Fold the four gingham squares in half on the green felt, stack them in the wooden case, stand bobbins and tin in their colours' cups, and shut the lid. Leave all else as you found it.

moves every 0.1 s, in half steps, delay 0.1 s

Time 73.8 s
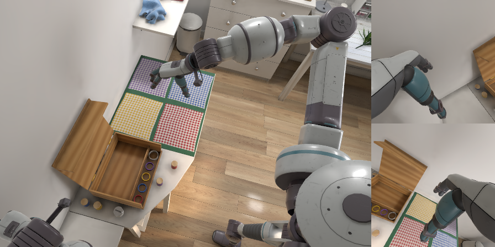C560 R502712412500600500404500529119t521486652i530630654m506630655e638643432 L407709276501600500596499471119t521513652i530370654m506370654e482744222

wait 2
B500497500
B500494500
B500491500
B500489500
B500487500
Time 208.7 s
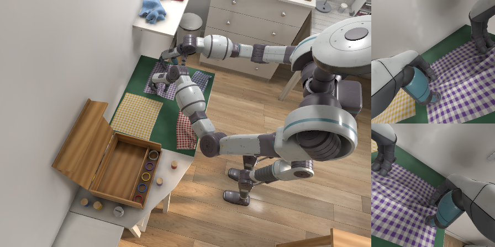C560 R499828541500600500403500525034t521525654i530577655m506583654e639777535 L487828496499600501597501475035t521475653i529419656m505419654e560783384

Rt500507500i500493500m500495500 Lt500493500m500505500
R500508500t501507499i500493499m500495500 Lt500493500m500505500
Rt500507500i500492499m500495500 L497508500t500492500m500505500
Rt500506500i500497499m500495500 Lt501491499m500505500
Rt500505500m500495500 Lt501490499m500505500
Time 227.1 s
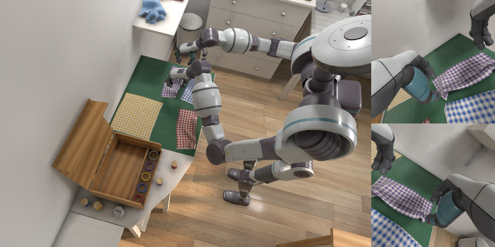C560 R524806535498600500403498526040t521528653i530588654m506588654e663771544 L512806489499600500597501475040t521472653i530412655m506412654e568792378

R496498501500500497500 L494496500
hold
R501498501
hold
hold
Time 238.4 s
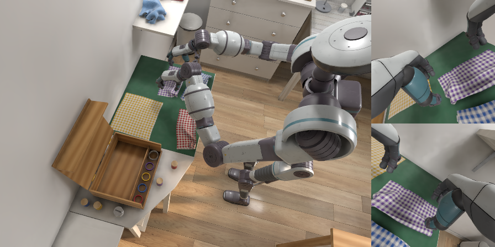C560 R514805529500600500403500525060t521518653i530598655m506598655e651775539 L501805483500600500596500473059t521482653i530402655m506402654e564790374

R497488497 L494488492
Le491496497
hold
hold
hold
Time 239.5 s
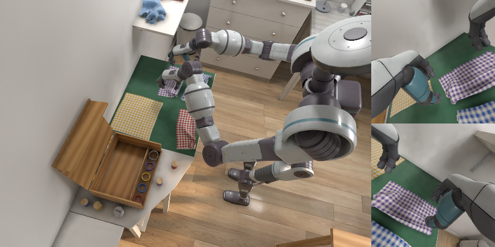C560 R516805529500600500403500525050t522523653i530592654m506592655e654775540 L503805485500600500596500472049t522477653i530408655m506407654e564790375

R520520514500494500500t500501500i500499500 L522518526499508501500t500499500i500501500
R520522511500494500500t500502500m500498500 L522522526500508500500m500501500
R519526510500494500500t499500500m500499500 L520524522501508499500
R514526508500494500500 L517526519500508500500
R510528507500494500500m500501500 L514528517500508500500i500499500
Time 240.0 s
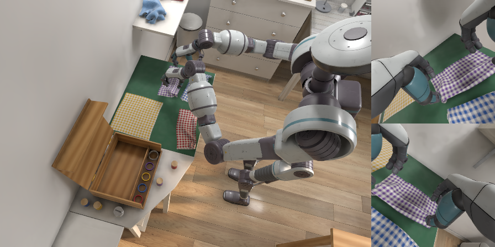C560 R521811532500600500402500519046t521524653i530591654m506591654e660773542 L508810492500600500594500465047t521476653i530409655m506408654e566791378

R507530504500494500500 L512530514500508500500
R504532504 L507532510500506500500
R503532503 L504534504501504501500e504504490
R501536501t501500500 L503538503
R501536501 L501540501
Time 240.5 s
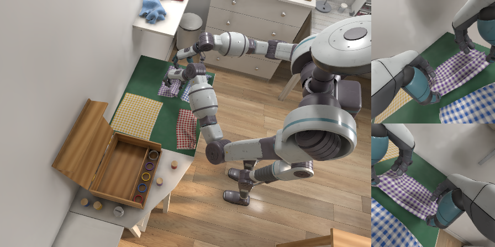C560 R522819534500600500401500516047t521524653i530591654m506592655e662775541 L511818494499600500592501460047t521476653i530408655m506408654e568792377

R500534500 L503540503
R501526501 L500532503
R500518500 L499524501
R500512500 L500516500
R500506500 L501508499
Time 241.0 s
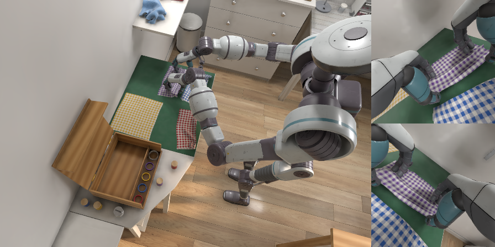C560 R522826534500600500401500516047t522524653i530591654m506592655e663776539 L511826495499600500592501460047t521476653i530408655m506408654e570794376

hold
hold
hold
R500502500 L499502501
R500504500
R500504500 L500504500
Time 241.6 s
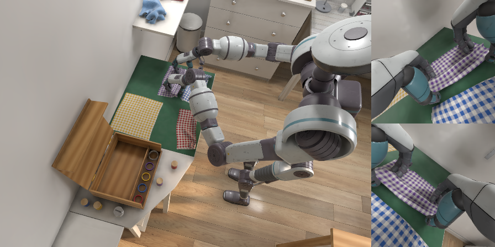C560 R523826534500600500401500516047t522524653i530591654m506592655e663777539 L511827495499600500592501460048t521476653i530408655m506408654e571794376

R500504500
R500504500 L500506500
R500504500 L500504500
R500504500 L500506500i500501500
R500504500 L500506500
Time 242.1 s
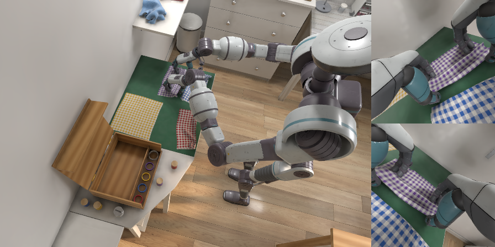C560 R523827534500600500401500516047t522524653i530591654m506592655e663777539 L511827495499600500592501460048t521476653i530408655m506408654e571794376

R500506500
hold
Li501500500
R500506500
hold
hold
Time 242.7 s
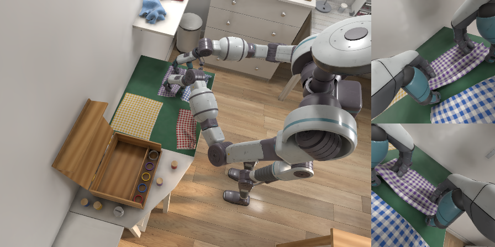C560 R523828534500600500401500516047t522524653i530591654m506592654e663777539 L511828495499600500592501460047t521476653i530409655m506408655e571794376

Rt499500500 Lm499499501
R500504500t500503500i500498500m500497500 Lt500496500i500504500m500503500
Rt500505500i500496500m500495500 Lt500495500i500505500m500505500
Lt500495500m500505500
Rt500505500i500496500m500495500 Lt500495500i500505500m500505500
Rt500505500i500497500m500495500 Lt500495500i500505500m500505500
R499502501t500505500i500497500 Lt500495500i500505500m500505500
Rt500505499i500497500m500495500 Lt500495500i500506500m500505500
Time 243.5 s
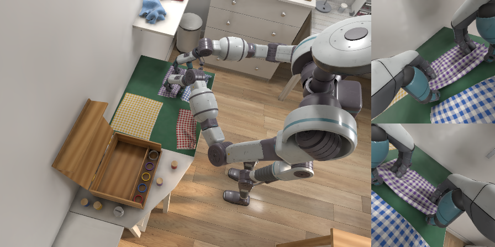C560 R523828533500600500401500516037t522528654i529586654m506585654e663777539 L511828495499600500592501460034t522470654i530415655m506415655e571794376

Rt500505499i500497500m500495500 Lt500495500i500506500m500506500
Rt500505500i500497500m500495500 Lt500495500i500506500m500506500
Ri500497500m500495500 L500504497499500499500t500495500i500506500m500506500
Rt500503500i500497500m500495500 Lt500495500i500507500m500506500
R500504500t500504500i500497500m500495500 L501506499t500495499i500507499m500506499
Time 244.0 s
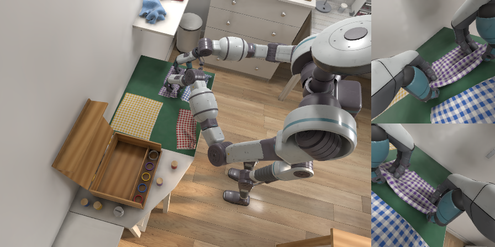C560 R523828534500600500401500516025t522534653i529582654m506578654e663777539 L511828495499600500592501460020t522463654i530423655m506421655e571794376

Rt500505500i500496500m500495500 Lt500495499i500507499m500506499
Rm500495500 Lt499495500i500507500m500506500
Rt500506500i500496500m500495500 L500504500m500505500
Rt500507499i500496500m500495500 Lt500496500i499507499m500506499
Rm500495500 Lt500494500i499509499m500501499
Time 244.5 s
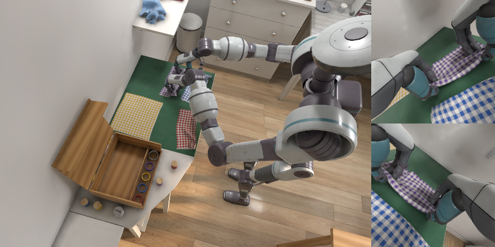C560 R523828534500600500401500516016t522537654i529576654m506570655e663777539 L511828495499600500592501460009t521458654i530430656m506427655e571794376

R499504501500500500500t500507499i500496500m500495500 Lt500493499i500505499
R500502500i500496501m500494500 Lt500496499m500502500
R500502500t499504500i500496500m500495500 Lt501492497i500507497m500505499
R500504500t499504500i500495500m500495500 Lt501489497i499510497m500506499
Rt499504500i501494499
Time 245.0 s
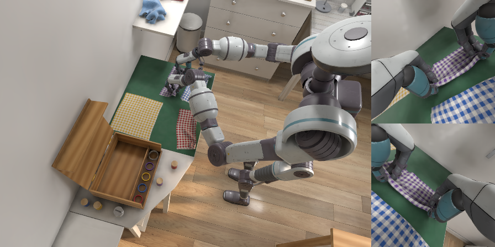C560 R523828534500600500401500516002t522544653i529571655m506563655e663777539 L511828495499600500592501460004t521456654i530433656m506429655e571794376

Rt500505500 Li499509497
Rt500505500i500495500 Lt502489497
Rt500506499i500495500 Li500509497m500505498
Rt500502499i500494499
Rt500506499i500496499m500497499
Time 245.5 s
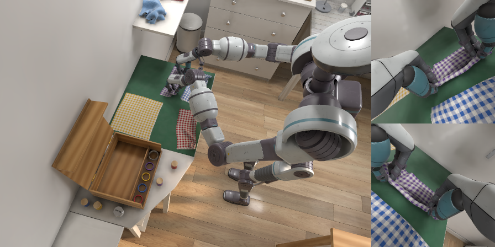C560 R522827533500600500401500516000t521546654i530566656m506562655e663777539 L511828495499600500592501460001t520454654i530435655m505431655e571794376

Rt500510497i499495498m500496498
R500504500t501514496i499493497
Rm501496498
hold
L500504500
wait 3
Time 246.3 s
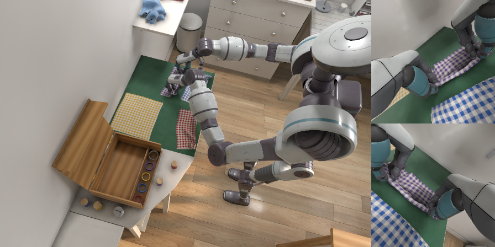C560 R522827533500600500401500516000t521547654i530566655m506562655e663777539 L511827495499600500592501460001t520455654i531435655m505432654e571794376

hold
L500506500
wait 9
L501504499
hold
hold
hold
R501500501 L500502500
R501498501500500503500 L500498500501500501500
R500492500501500504500 L500492500501500504500
R500486500502500507500 L500486500503500506500
R499478501500500508500 L500478500504500507500
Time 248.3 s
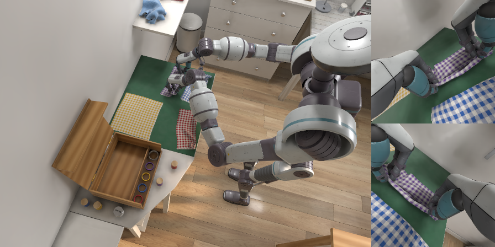C560 R522826534498600501401497516000t522548654i530565655m506562655e664777539 L511826495497600501592503460000t520454654i531436655m505432654e571794375

R500476500502498510500 L500476500504500507500
R499474501502498510500 L499476499504500510500
R497474500503500511500 L497474500504500510500
R496476501502500513500 L497476500504500510500
R494476500502500513500 L496476501504500513500
